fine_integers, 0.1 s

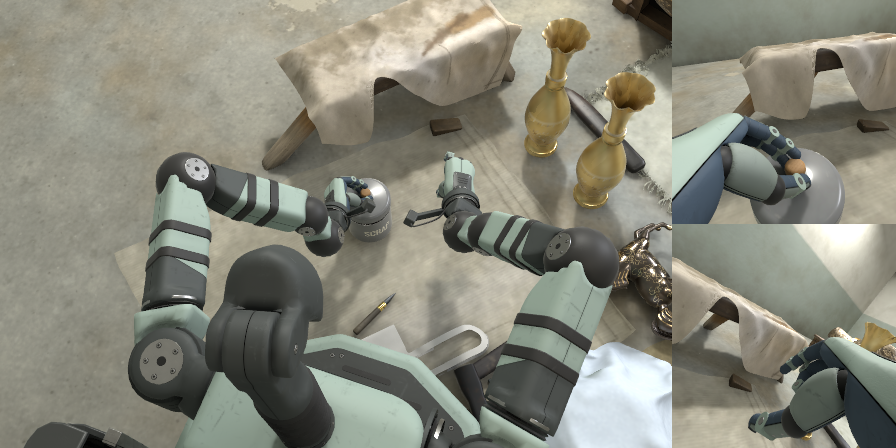R 625 -2 198, 42 37 -83, 88 4 46, 34, tips 12 7 105, 12 72 106, 5 36 62, -8 34 55. L 580 151 134, 57 -42 -71, -64 -77 -6, 15, tips 13 -22 105, 20 -49 105, 6 -50 105, -8 -35 50. Camera -78 -193 1353, 41 27 -87, 35 -93 -12
62534,-201,19823,19296,22094,8850,3449,1208,696,10492,1234,7188,10577,541,3623,6204,-845,3397,5523,57969,15100,13434,25547,-9556,10800,1457,1325,-2237,10498,2034,-4916,10549,560,-4991,10528,-821,-3482,5004

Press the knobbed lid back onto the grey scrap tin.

62543,-214,19835,19291,22089,8848,3448,1213,688,10492,1239,7135,10575,539,3650,6140,-844,3370,5509,57999,15110,12550,25554,-9595,10895,12,1446,-2843,10387,1984,-4590,10446,549,-4719,10429,-819,-3481,5013
